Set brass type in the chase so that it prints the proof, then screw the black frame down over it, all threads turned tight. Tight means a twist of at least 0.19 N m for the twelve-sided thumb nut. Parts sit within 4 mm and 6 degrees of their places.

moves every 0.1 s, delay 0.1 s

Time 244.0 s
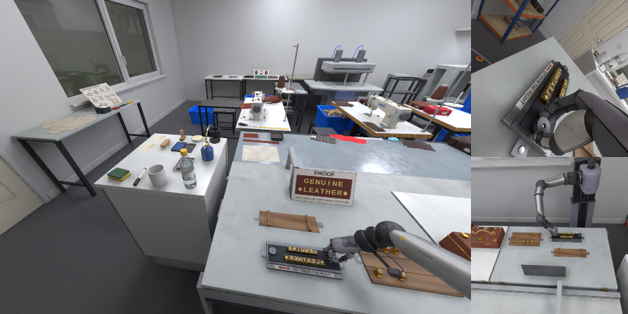C535 R589660318501600499410501543018t512524604i520553605m505555605r491536547e609582243

R499498500501534501500
R499498500501518500500
hold
hold
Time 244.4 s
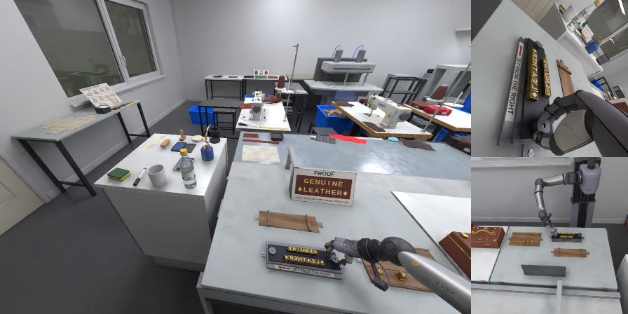C535 R589660318499600500432500573018t512524604i520553605m505555605r491536547e610585236

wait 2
Rt501506499i499496499m500496499
Rt499500500i500499500m500499500
Rt500499500i500502500m500501500
R499499499500497500500t500498500i500503500m500503500
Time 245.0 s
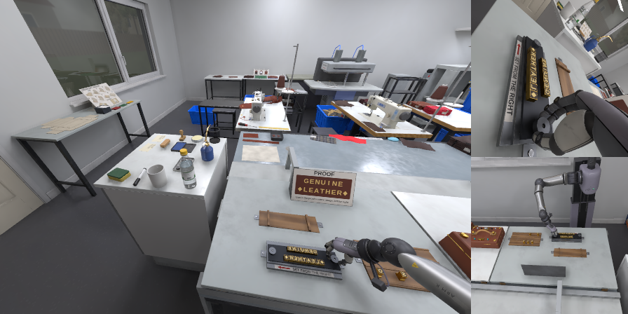C535 R589660318500600500432500574020t512522604i521554606m505556605r491536547e610585236

R499499499500487500500t500497500i500504500m500504500
R499500499500474500500t500496500i500504500m500504500
R499500500500459499500t500498500i500504500r500499502
R499500501500448500500t501499500r500499504
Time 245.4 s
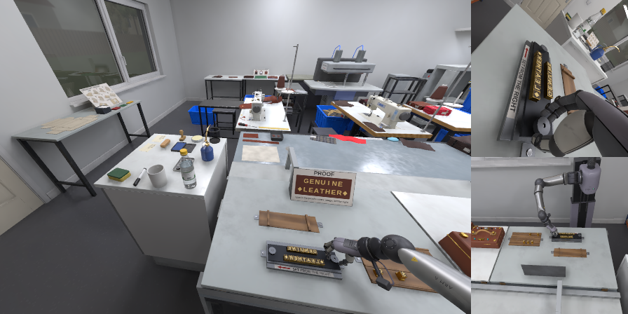C535 R589660318500600500417500556028t512519604i521559606m505560605r491536547e609583241

R499499501500438500500t501499500i499502500r500499504
R498498501500431501500r500499505
R497498501500427501500r500499504
R497498501500425501500r500499504
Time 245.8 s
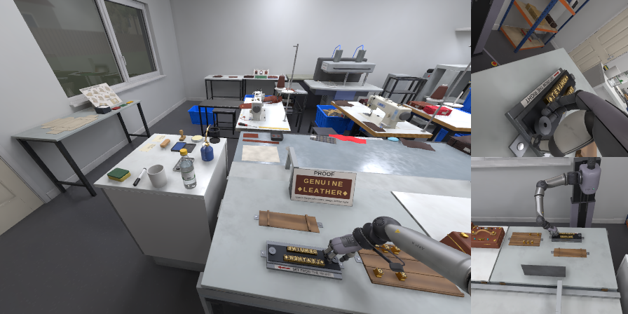C535 R589660318501600500401501487030t513518604i520561606m505560605r491534553e603579261

R497499501500425501500
R498499500500424500500
R498499500500424500500
R499498499499425500500
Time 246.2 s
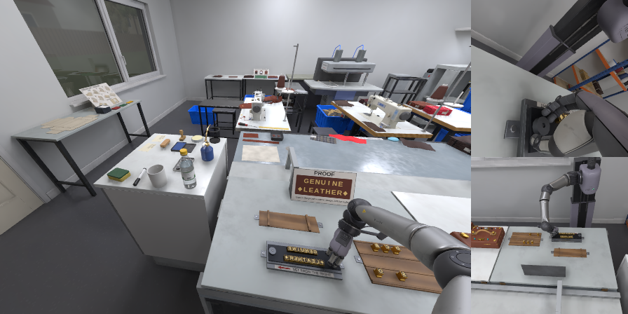C535 R589660318500600501444501417030t513518604i520561606m505560605r491533555e593579276

R499498500499425500500
R499498500499425500500
R499499500500425500500e497486502
R499499499500425500500
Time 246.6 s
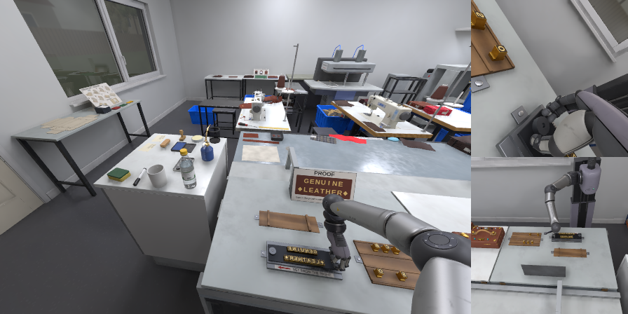C535 R589660318500600500524500403030t513518604i520561606m505560605r491534555e589575280

R499499499500425500500
R499499499500424499500
R499499499500425499500
R498499500500425500500
